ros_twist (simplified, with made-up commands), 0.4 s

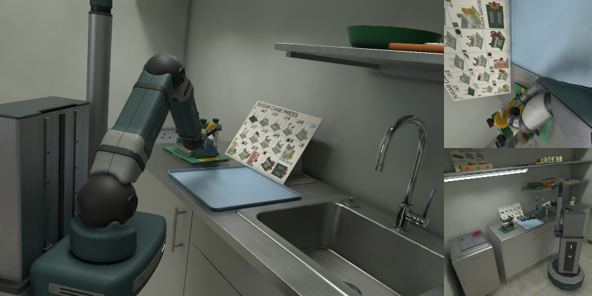R 137 739 1052, -12 94 31, 32 33 -89, 9, tips 14 30 124, 15 64 125, 7 45 62. Base. Camera 367 -656 1371, -13 96 -25, 98 16 12

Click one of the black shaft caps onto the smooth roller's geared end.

twist: {linear: {x: 0.014, y: 0.124, z: -0.103}, angular: {x: 0.00, y: 0.00, z: 0.00}}
gripper: {position: 0.000}
thumb: {thumb_x: 0.000, thumb_y: 0.000, thumb_z: 0.000}
index: {index_x: 0.000, index_y: 0.000, index_z: 0.000}
middle: {middle_x: 0.000, middle_y: 0.000, middle_z: 0.000}
cmd_vel: {linear: {x: 0.000, y: 0.000}, angular: {z: 0.000}}
